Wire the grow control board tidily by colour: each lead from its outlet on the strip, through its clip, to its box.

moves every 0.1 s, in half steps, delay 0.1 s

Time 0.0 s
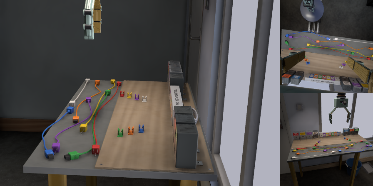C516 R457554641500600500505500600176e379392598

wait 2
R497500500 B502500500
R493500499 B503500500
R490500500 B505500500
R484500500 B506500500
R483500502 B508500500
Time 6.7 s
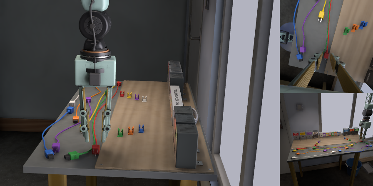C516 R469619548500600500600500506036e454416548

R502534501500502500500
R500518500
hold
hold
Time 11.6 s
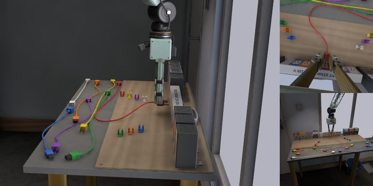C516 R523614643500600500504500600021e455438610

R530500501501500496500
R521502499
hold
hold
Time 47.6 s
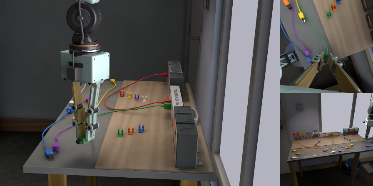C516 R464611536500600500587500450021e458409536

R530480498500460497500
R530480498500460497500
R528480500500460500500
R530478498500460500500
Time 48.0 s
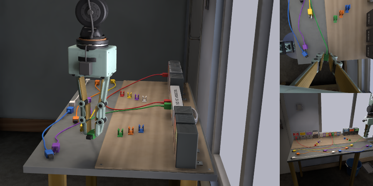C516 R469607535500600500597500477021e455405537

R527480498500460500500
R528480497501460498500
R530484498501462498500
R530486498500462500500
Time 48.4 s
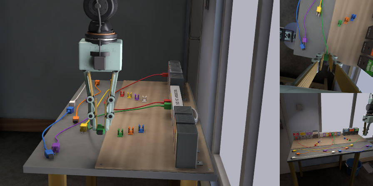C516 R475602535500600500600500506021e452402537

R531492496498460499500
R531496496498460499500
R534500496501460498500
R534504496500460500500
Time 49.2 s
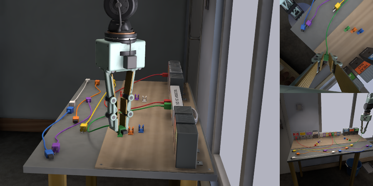C516 R489602533500600500580500560021e454404537

R534506496498460499500
R535504495498460499500
R535504495500460500500
R535504495501460498500
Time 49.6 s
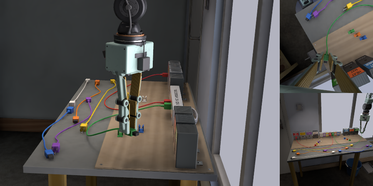C516 R496603532500600500560500580021e456407536

R534506496500460497500
R532506495500460497500
R534506496498460499500
R535506495500460500500
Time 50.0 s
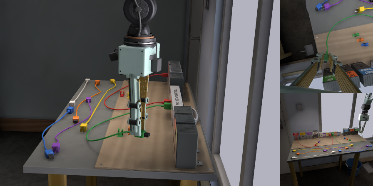C516 R503604531500600500534500594021e459409536

R537508496498460499500
R545520495500466497500
R554534497500476497500
R554542497500486500500
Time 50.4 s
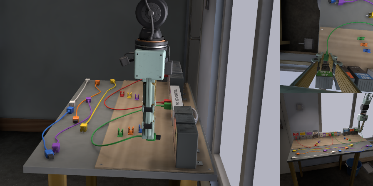C516 R511607530500600500508500600021e463413535

R545536498
R524522499
R508508499
hold
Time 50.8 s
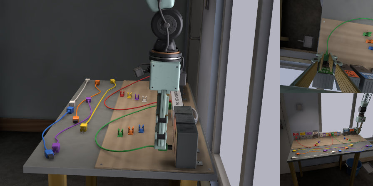C516 R519614530499600500504500600021e469422535

hold
hold
hold
R513500500
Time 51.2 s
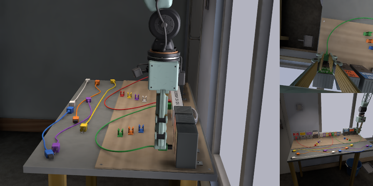C516 R519613530500600500504500600021e469422535

R523500500
R527500498500500500500
R524500499500500497500
R520500501
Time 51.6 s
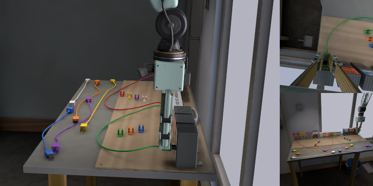C516 R522613529499600500504500600021e470423535

hold
hold
R518500499499500494500
R527500498501500493500
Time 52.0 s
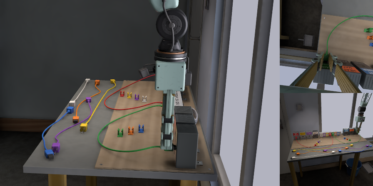C516 R523614529500600500504500600021e471423535

R534500499500500490500
R538498500
R536498500500500490500
hold
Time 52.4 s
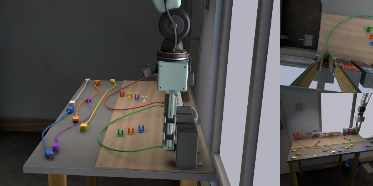C516 R525614529499600500504500600021e471424535

hold
R533500500
R526500500499502492500
R514500501499502494500
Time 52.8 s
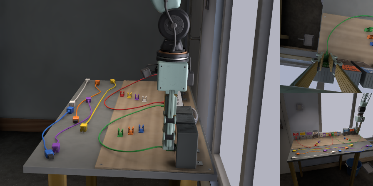C516 R525614529500600500504500600021e471424535

R504500501500502497500
R496500502500502500500
hold
R496500502
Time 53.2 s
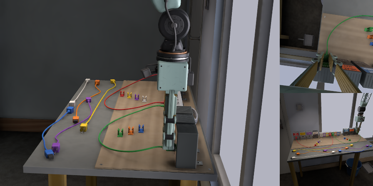C516 R525614529500600500504500600021e471424535

hold
hold
R496500502502500501510
hold
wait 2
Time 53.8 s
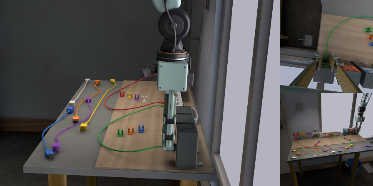C516 R524614530499600500504500600031e471424535

hold
hold
R487474500
R473450505500496500480
R458448521500484500500
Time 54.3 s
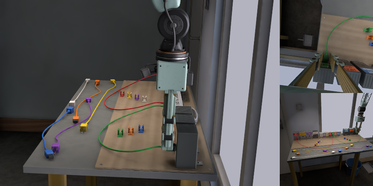C516 R523612530499600500504500600031e470423535

R451472540499470502500
R449496551499462502500
R449502554499460502500
R452508551502460501500
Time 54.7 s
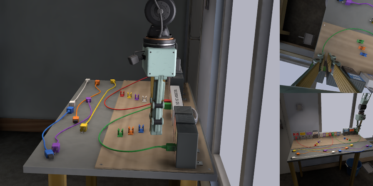C516 R514605536500600500486500599011e463414540

R453508552502460501500
R452508551500460503500
R451508553500460503500
R453510552502460501500
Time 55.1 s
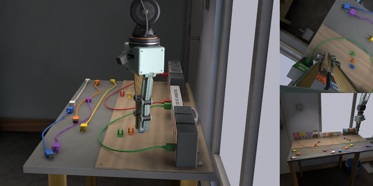C516 R504607547501600499458501591012e462412548

R452508551502460501500
R452508551502460501500
R452508551500460503500
R452508551502460504500
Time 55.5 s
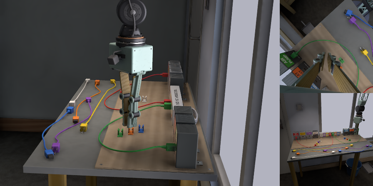C516 R494608558501600499434501575011e460411556

R452508554503460502500
R453508552502460501500
R452508551502460501500
R453510552502460501500
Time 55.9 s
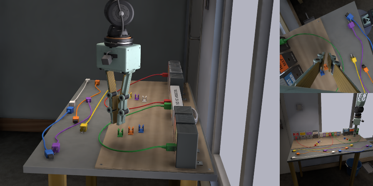C516 R484610569501600500415501553012e459410566

R453514550502460501500
R456520549500460503500
R458524546500462503500
R465524538502468501500
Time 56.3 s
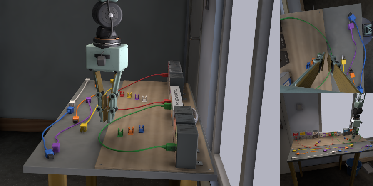C516 R475613579501600500404501526011e458412576

R472520529500476500500
R486510514500486500500
R493504505
hold
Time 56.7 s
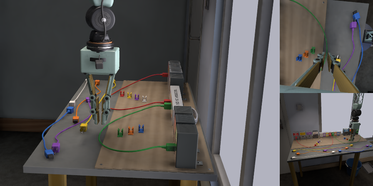C516 R469617586500600500400500508012e459415583

hold
R498516499
R500532497
R501538498
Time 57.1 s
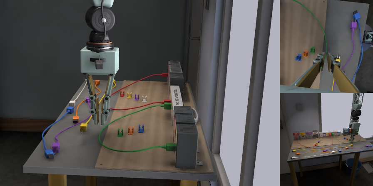C516 R469618586500600500400500508011e460415583

R500532500
R500528500
R500528500
R500516500
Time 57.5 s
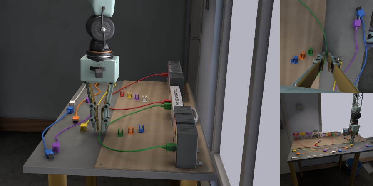C516 R469625585500600500400500508012e465422584

hold
R500500500
R500500500500500500489
hold
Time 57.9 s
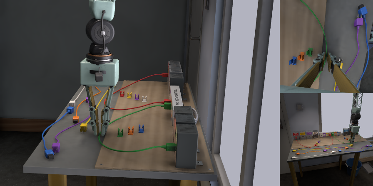C516 R469627585500600500400500508011e467424585

hold
hold
hold
hold
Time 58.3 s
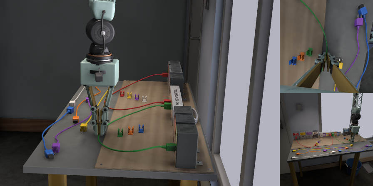C516 R469627585500600500400500508003e467424585

hold
hold
hold
R500496500
R500474500
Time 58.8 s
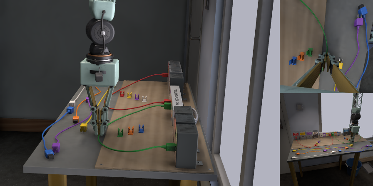C516 R469627585500600500400500508003e467424585

R503450500500498500500
R513432503500496500500
R532434508500492500500
R566460514499484502500
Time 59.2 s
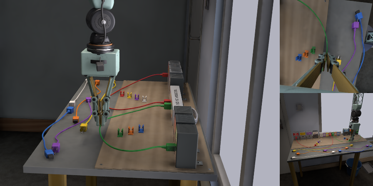C516 R471617586501600500400501506003e461416583

R592492519499478502500
R580526518499482502500
R547538512501490498500
R518530504502496494500
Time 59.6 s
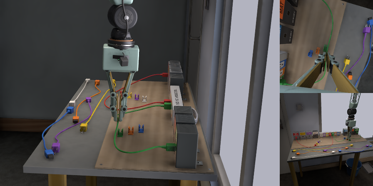C516 R486616589497600499400497494003e460415582

hold
hold
hold
R500502500
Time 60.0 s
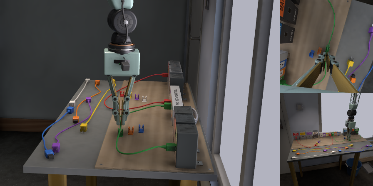C516 R487619589500600500400500493003e463419582

hold
hold
R501502498500504500500
R501506498500508500500
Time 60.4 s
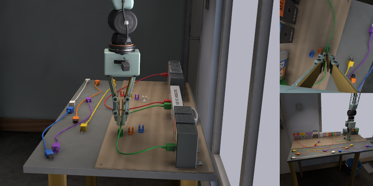C516 R487619589500600500400500493003e463419583

R501512498500508500500
R500518500
R500522500
R502522501
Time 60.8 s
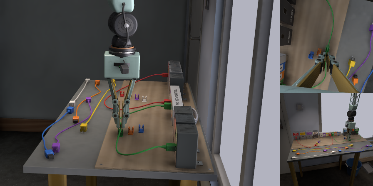C516 R487622589500600500400500497003e464421583

R502520501
R500514500
R500508500
hold
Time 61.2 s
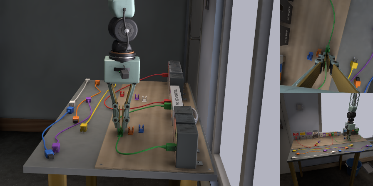C516 R487625589500600500400500497003e467424584

hold
R498500499500500500512
R497500500
R497500500
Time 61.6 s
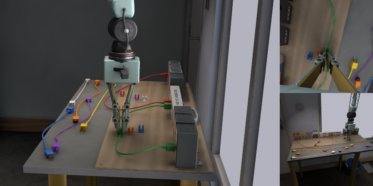C516 R487625589500600500400500497007e467424584

hold
hold
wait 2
R500472503
R499446507500502500497
